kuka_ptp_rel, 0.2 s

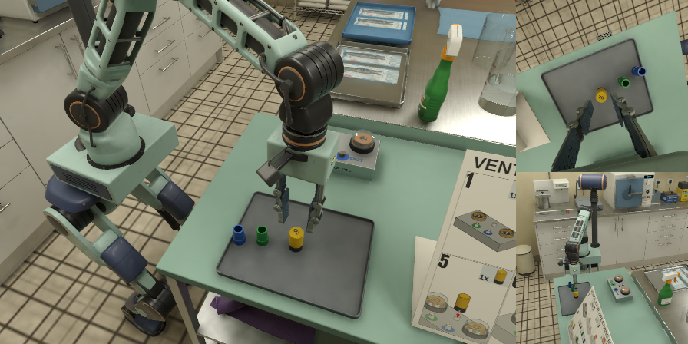R joints -14 31 -32 81 17 73 70, 566 -74 956, 0 0 -100, -100 -1 0, 42. Torso joints 241. Base. Camera 691 -461 1452, -34 64 -69, 90 44 -3

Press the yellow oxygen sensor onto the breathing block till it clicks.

PTP_REL {A1 0.53, A2 0.34, A3 0.34, A4 0.44, A5 0.19, A6 -0.71, A7 -1.49}
